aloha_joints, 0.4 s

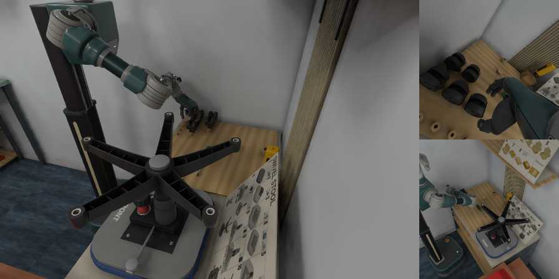R joints 58 10 -104 101 20 -93 112, 424 98 831, 0 -1 -100, 98 -19 0, 61, tips 15 9 124, 24 84 125, 6 85 125, -10 41 66, -22 39 60. Torso joints 784. Base. Camera 592 -955 1429, -5 82 -57, 100 7 2
[1.014, 0.175, -1.820, 1.756, 0.348, -1.616, 1.950, 0.64, 0.015, 0.009, 0.124, 0.024, 0.084, 0.125, 0.006, 0.085, 0.125, -0.010, 0.041, 0.066, -0.022, 0.039, 0.060, 0.784, 0.000, 0.000, 0.000]

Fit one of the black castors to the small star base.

[1.007, 0.175, -1.823, 1.741, 0.339, -1.600, 1.950, 0.64, 0.015, 0.009, 0.124, 0.024, 0.085, 0.125, 0.006, 0.085, 0.125, -0.010, 0.041, 0.066, -0.021, 0.039, 0.060, 0.784, 0.000, 0.000, 0.000]
